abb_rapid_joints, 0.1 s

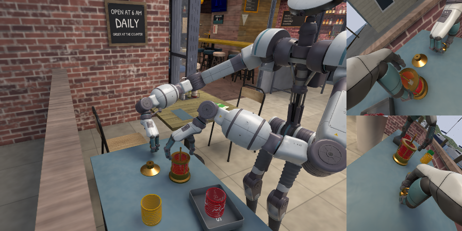R joints 52 47 -49 70 97 -68 -74, 701 -352 43, 1 1 -100, 21 98 2, 18, tips 21 38 153, 33 75 155, 9 77 154. L joints 57 18 -63 99 24 -79 50, 672 -113 137, 0 -2 -100, -96 28 0, 90, tips 22 -3 153, 34 -114 155, 9 -112 154. Torso joints 560. Camera 1137 555 694, -49 -77 -41, -85 53 2
T_ROB_R: MoveAbsJ [52.1,47.2,-49.1,70.1,97.4,-68.5,-73.9], vmax, fine, tool0;
T_ROB_R: g_MoveTo 17.9;
T_ROB_R: Set_thumb [21.3,37.7,152.9];
T_ROB_R: Set_index [33.2,75.3,154.6];
T_ROB_R: Set_middle [9.0,76.7,154.0];
T_ROB_L: MoveAbsJ [56.7,18.2,-63.3,99.0,23.7,-78.7,49.7], vmax, fine, tool0;
T_ROB_L: g_MoveTo 89.6;
T_ROB_L: Set_thumb [21.9,-3.2,153.3];
T_ROB_L: Set_index [33.9,-114.0,154.8];
T_ROB_L: Set_middle [8.8,-112.3,154.2];
Set_torso [559.9];

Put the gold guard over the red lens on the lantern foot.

T_ROB_R: MoveAbsJ [52.1,47.2,-49.1,70.0,97.5,-68.5,-73.9], vmax, fine, tool0;
T_ROB_R: g_MoveTo 2.9;
T_ROB_R: Set_thumb [22.4,49.8,149.8];
T_ROB_R: Set_index [32.0,68.1,152.5];
T_ROB_R: Set_middle [8.7,70.9,151.6];
T_ROB_L: MoveAbsJ [58.0,17.7,-62.5,99.5,24.9,-80.7,49.3], vmax, fine, tool0;
T_ROB_L: g_MoveTo 76.1;
T_ROB_L: Set_thumb [20.9,-8.2,153.3];
T_ROB_L: Set_index [33.9,-103.0,154.8];
T_ROB_L: Set_middle [8.8,-107.2,154.2];
